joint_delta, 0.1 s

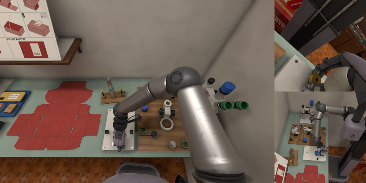R joints 104 -7 45 99 -28 -48 -117, 252 90 47, 0 0 -100, -100 7 0, 15, tips 13 25 104, 20 51 105, 6 54 105, -8 34 50. Torso joints 819. Base. Camera 124 5 683, 59 5 -81, 8 -100 0

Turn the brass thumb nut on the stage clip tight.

R528579461617579748674485t500516495i499494498m500492497r500500499 B500500500
